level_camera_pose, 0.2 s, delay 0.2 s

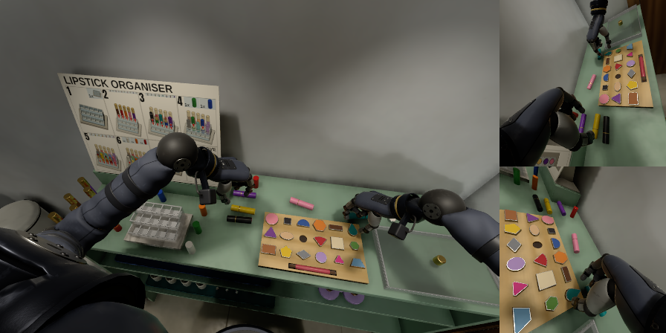R 296 589 306, -7 100 -5, -57 0 82, 21, tips 15 21 125, 15 72 126, 6 43 74, -10 40 66, -22 40 59. L -33 494 332, 0 100 0, -89 0 -45, 24, tips 15 -20 124, 15 -74 125, 6 -44 74, -10 -40 66, -22 -39 59. Base. Camera 642, 0 75 66, 100 0 0
R574647327493600495443500582021t500500500i500500500m500500500r500500500l500500500 L492624333500600500411500455024t500500500i500500500m500500500r500500500l500500500 B500500500

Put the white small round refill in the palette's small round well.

R598649333498600498424500565021
